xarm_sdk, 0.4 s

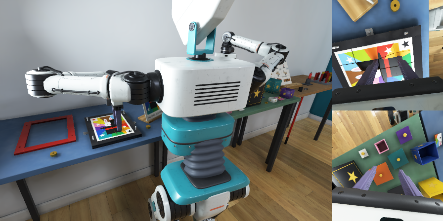R 450 -400 1028, 0 0 -100, 43 90 0, 74. L 334 298 851, 0 0 -100, -99 -11 0, 64. Base. Camera -529 346 1323, 85 -31 -42, -33 -94 3
right.set_servo_cartesian([449.8, -399.9, 1028.4, 179.9, -0.1, 154.7])
right.set_gripper_position(494)
left.set_servo_cartesian([334.1, 298.4, 850.9, 179.9, -0.2, -83.6])
left.set_gripper_position(424)
base.move(0.0, 0.0, 0.0)

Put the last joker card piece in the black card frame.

left.set_servo_cartesian([325.1, 263.6, 880.5, 180.0, -0.3, -76.4])
left.set_gripper_position(364)
